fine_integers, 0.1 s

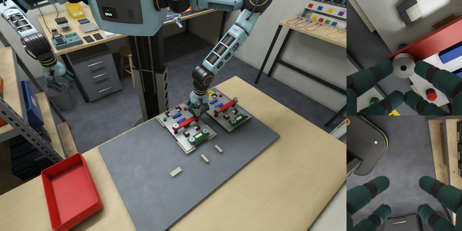R 323 -256 193, -7 -6 -100, 61 -79 0, 31, tips 19 -23 131, 19 24 131, -19 24 131, -19 -23 131. L 207 375 87, -8 -3 -100, 34 -94 0, 20, tips 19 17 130, 19 -18 131, -19 -8 127, -19 7 127. Base. Camera 810 428 716, -64 -19 -75, -27 96 -1
32336,-25620,19268,29443,9992,-1351,3083,1890,-2337,13061,1857,2366,13054,-1857,2352,13103,-1857,-2349,13094,20699,37476,8727,30814,5321,-1352,1951,1874,1733,13015,1857,-1838,13077,-1857,-776,12711,-1857,706,12707,0,0,0

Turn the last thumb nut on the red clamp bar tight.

32375,-25620,19254,29450,9997,-1349,3104,1871,-2416,13066,1857,2344,13054,-1857,2303,13086,-1857,-2289,13077,20850,38598,8679,31162,-4910,-1363,469,1873,1187,12789,1857,-618,12664,-1857,-678,12646,-1857,609,12668,5,-1,-1
